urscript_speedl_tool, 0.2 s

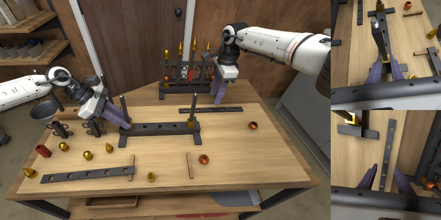R 214 434 498, 0 100 0, -5 0 100, 52. L -146 453 372, 62 79 2, 4 0 -100, 23. Base. Head -3 46. Camera 530, 0 72 70, 100 0 0

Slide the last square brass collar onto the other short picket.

speedl(in_tool([0.004, 0.000, 0.109, 0.00, 0.00, 0.02]), a=5) # right
rq_move(151) # right
speedl(in_tool([0.000, 0.000, 0.000, 0.00, 0.00, 0.00]), a=5) # left
rq_move(255) # left
set_base([0.000, 0.000, 0.00])
set_head([0.00, 0.00])
